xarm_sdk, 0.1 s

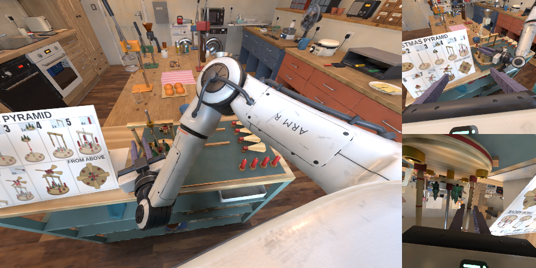R 510 70 127, 98 11 -13, -11 99 0, 26. L 306 345 261, 65 -51 -56, -54 -83 12, 128. Base. Head -21 47. Camera 145 -28 498, 64 -24 -73, -35 -94 0
right.set_servo_cartesian([509.9, 70.3, 127.1, 179.2, 82.3, -174.3])
right.set_gripper_position(170)
left.set_servo_cartesian([305.7, 344.6, 261.1, 167.8, -54.7, -23.1])
left.set_gripper_position(850)
base.move(0.0, 0.0, 0.0)
head.move(-20.6, 46.6)

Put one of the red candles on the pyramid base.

right.set_servo_cartesian([509.2, 69.9, 127.3, 178.8, 82.3, -174.7])
right.set_gripper_position(174)
left.set_servo_cartesian([305.6, 344.6, 261.2, 167.8, -54.7, -23.2])
